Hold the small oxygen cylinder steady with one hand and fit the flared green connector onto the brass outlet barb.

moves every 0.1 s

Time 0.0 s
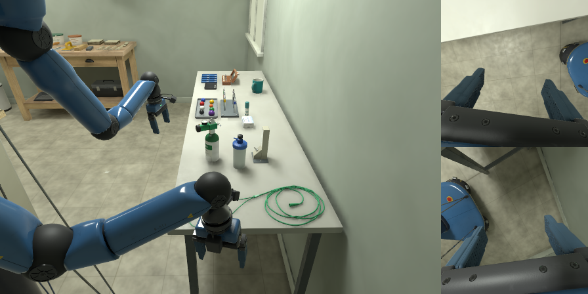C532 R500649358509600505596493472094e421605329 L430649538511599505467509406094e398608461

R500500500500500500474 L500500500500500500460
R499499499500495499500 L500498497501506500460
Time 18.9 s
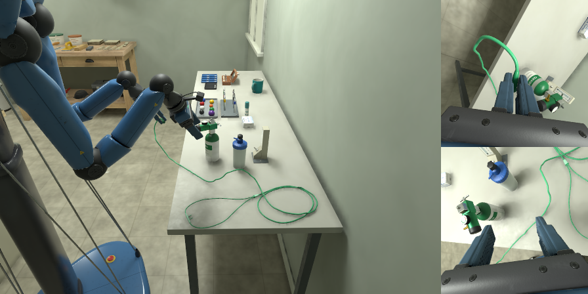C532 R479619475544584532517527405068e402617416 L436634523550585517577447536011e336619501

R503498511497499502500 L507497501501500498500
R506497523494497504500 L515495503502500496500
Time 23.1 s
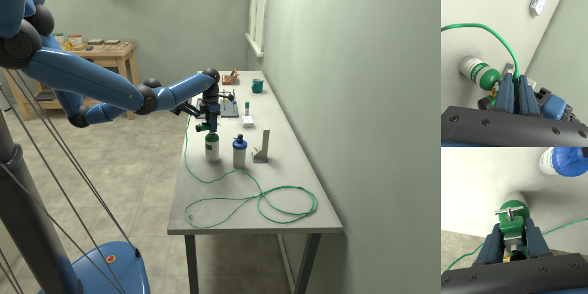C532 R490640516500600500540500408037e436582457 L475627528574561526556421525011e357618504

hold
hold
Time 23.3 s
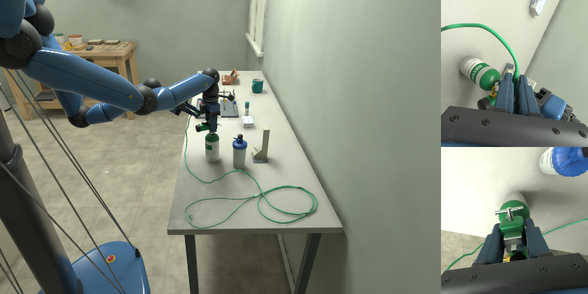C532 R490640516500600500540500408037e435582457 L475627528574561526556421525011e357618504

L498509499500501501500
L496519498500501502500
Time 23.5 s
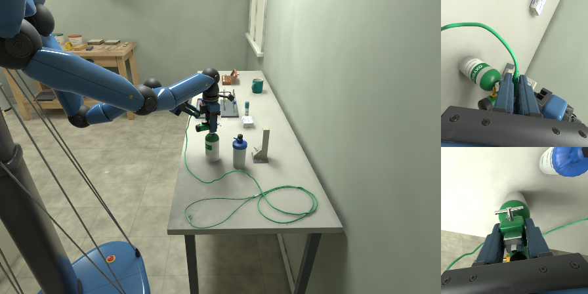C532 R490640516500600500540500408037e435582457 L475629528574562526557422525011e356618504

L496520497500500502500
L497517496499500502500
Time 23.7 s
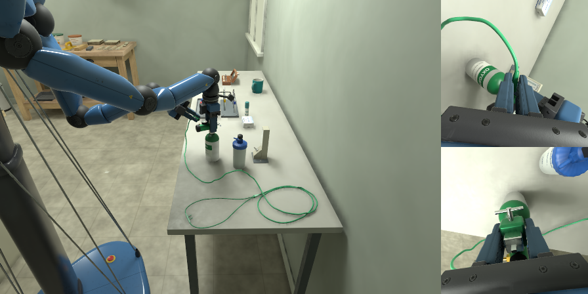C532 R490640516500600500540500408037e435582457 L474633527573563526558423525011e355618503

L500510494
L502504493
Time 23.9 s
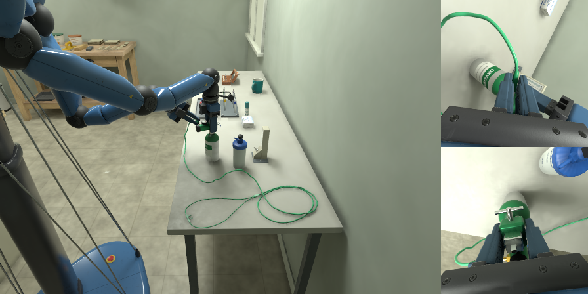C532 R490640516500600500540500408037e435582457 L474636526573564525559423525011e355618503

L502500494
L501499496
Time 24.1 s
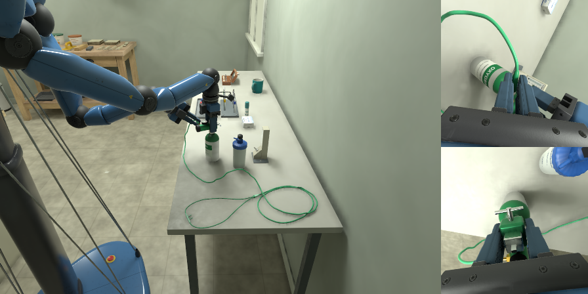C532 R490640516500600500540500408037e435582457 L475636525572564525559423525011e355618503

R499498501 L501499495
L502499493
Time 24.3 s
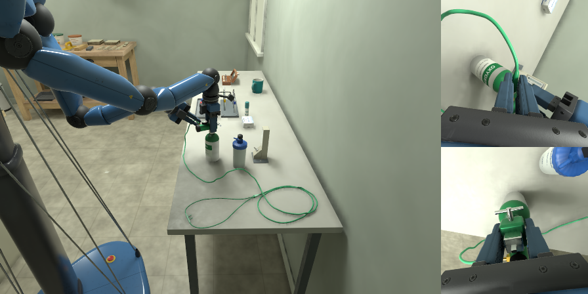C532 R490640516500600500540500408037e435582457 L475636524572564525559423525011e355618503

R498498502501501500500 L503499492
R498498503501502500500 L503500491
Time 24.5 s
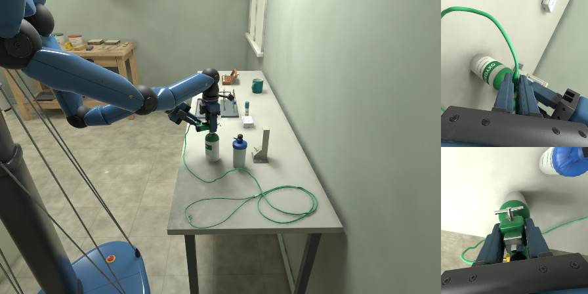C532 R490640516500600500540500408037e435582457 L476636523572564526559423525011e356618503

R498498505500504500500 L504500490
R497498506501505500500 L504500490501501498500
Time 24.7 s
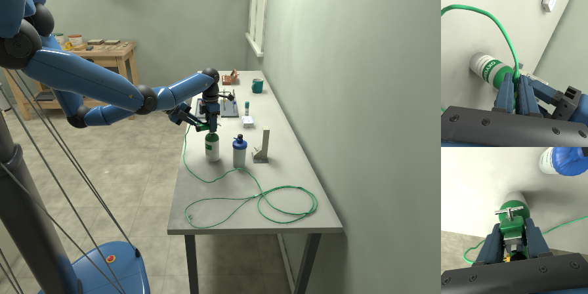C532 R490640516500600500539500408037e436582458 L476636522572564527559423525011e356618503

R496498507501506500500 L504500489501502495500
R496498508501506500500 L505500488501502492500
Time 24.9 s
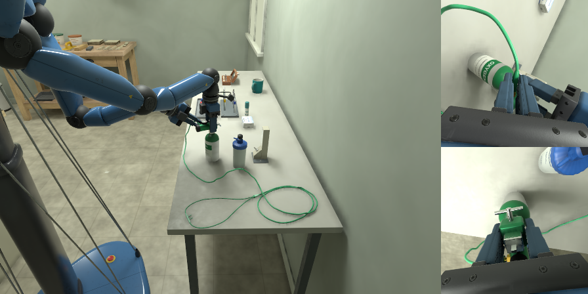C532 R490640516500600500537500407037e435582457 L476636521574561529556421524011e355618502

R495498509 L505500488502503490500
R496498509501505500500 L504500489503503490500
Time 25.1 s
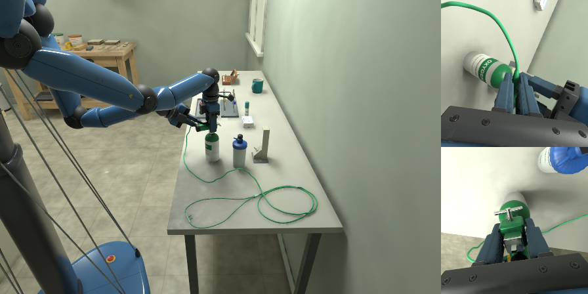C532 R490640516500600500536500407037e436582458 L477636520578555531551416522011e353618502

L504500490501503494500
hold
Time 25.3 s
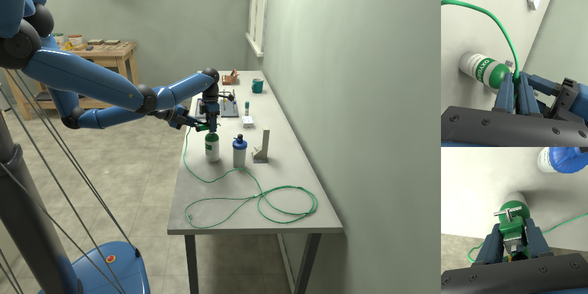C532 R490640517501600500535500406038e436582458 L477636520580551532546414520011e351618502

hold
R496499506501501501500 L503500493
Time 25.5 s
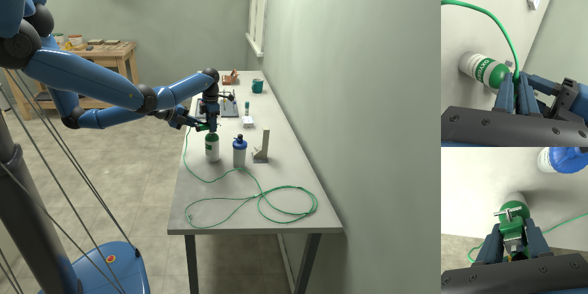C532 R490640517500600500535499406038e436582458 L477636520580551532546414520011e351618502

R497499504501499501500 L502500495
R498499501501498500500 L501500498499503499500
